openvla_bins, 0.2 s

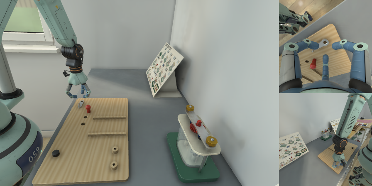R -325 19 826, -4 86 50, 83 -25 50, 38, tips 0 -27 132, 23 14 132, -23 14 133. Base. Camera 492, 4 -87 -49

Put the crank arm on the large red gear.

128 131 130 128 128 128 69 128 128 128 128 128 128 128 128 128 128 128 128
